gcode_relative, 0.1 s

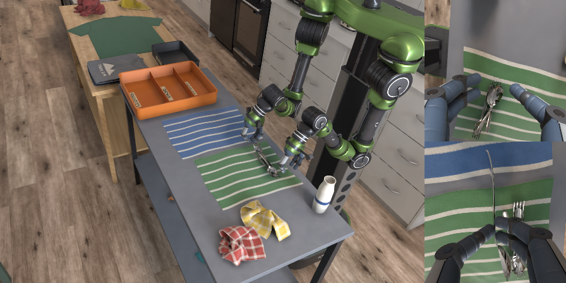R 447 -40 88, 0 -1 -100, -100 9 0, 0, tips 0 -8 144, 12 7 146, -12 6 146. L 400 181 103, 0 0 -100, 99 15 0, 40, tips 0 29 146, 12 -28 147, -12 -28 147. Base. Camera 1150 924 1083, -35 -67 -65, -90 42 5

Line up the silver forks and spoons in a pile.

T1 G91 G1 X-3.2 Y11.9 Z-1.8 A0.0 B0.0 C0.2 S0.0
T2 G91 G1 X-1.7 Y6.0 Z0.2 A0.0 B0.0 C0.0 S39.4
